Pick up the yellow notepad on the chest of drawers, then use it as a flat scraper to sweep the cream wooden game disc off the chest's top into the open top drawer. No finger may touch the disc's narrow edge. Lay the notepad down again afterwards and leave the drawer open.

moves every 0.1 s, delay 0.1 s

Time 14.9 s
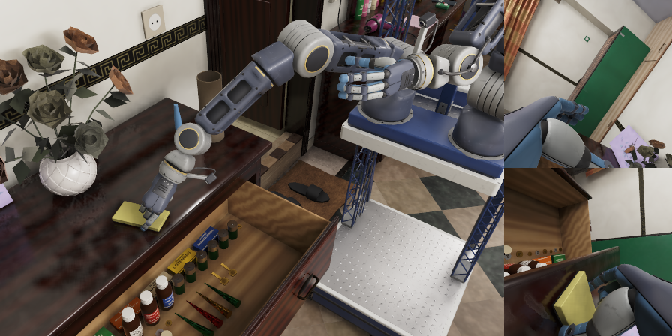C540 R442686422454588514471500404037t512505604i513571605m505538553r491536547e531603474 L544589422404505528528508596081t513510603i518411604m503411605r489410602e647545475

hold
R501499501
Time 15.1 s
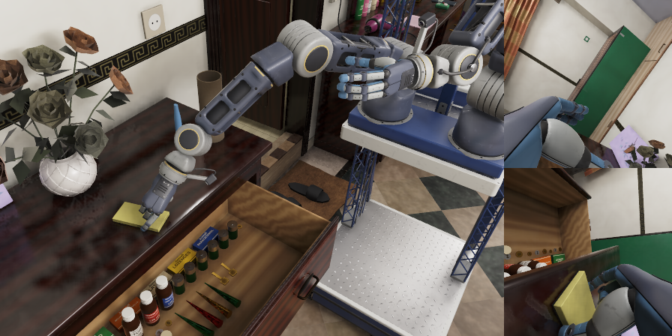C540 R442686422454588514470499405037t512505604i513571605m505538553r491536547e530603474 L544589422404505528528508596081t513510603i518411604m503411605r489410602e647545475

Rt501518499i501484499
Rt500506500i500495500
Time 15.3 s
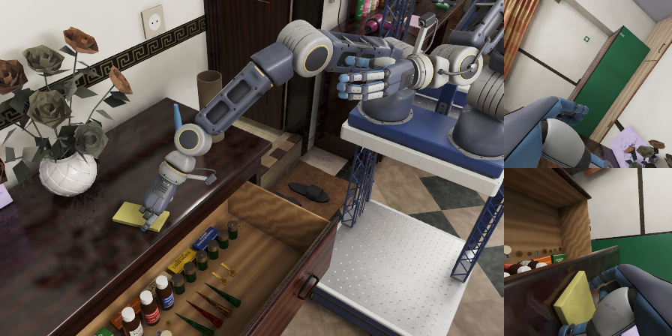C540 R442686422454588514470499405037t512505604i513571605m505538553r491536547e530603474 L544589422404505528528508596081t513510603i518411604m503411605r489410602e647545475

Rt500499500i500501500
Rt500497500i500503500
Rt500495500i500504500
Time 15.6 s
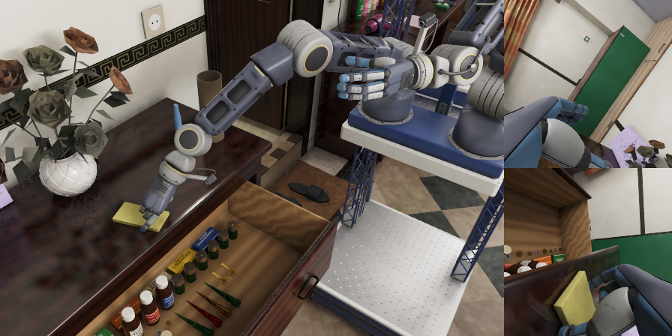C540 R442686422454588514470499405040t512503604i513573605m505538553r491536547e530603474 L544589422404505528528508596081t513510603i518411604m503411605r489410602e647545475

Rt500488499i500512499m500499504r500499504
Rt500492500i500510500m500499506
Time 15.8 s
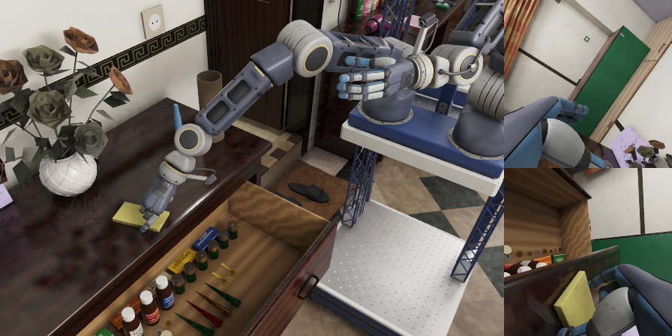C540 R442686422454588514470499405044t512500604i512576605m505538553r491536547e530603474 L544589422404505528528508596081t513510603i518411604m503411605r489410602e647545475

Rm500499506r500499504
Rm500500505r500499504
